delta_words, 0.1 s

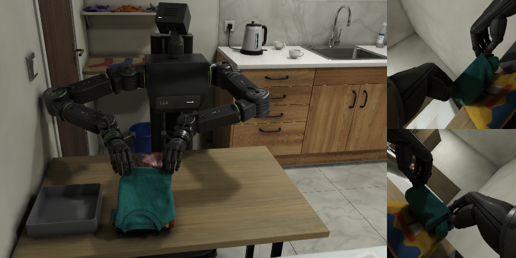R -193 583 927, 27 79 -55, 35 -61 -71, 0, tips 14 43 100, 21 51 107, 2 46 105, -11 40 102, -23 41 92. L -74 582 938, -17 79 -59, 22 61 76, 0, tips 14 -40 101, 13 -53 106, 2 -49 104, -11 -45 103, -23 -45 92. Base. Camera 1489, 1 42 91, 100 -2 0

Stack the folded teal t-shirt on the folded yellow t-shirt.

R left 2 down 23 away 20 tipaway 3 ccw 1 tipleft 2t503519488i495478490m501492496l500500500 L left 2 down 22 away 19 tipaway 4 tipright 1t502480488i503521492m501507496r500499500 B500500500
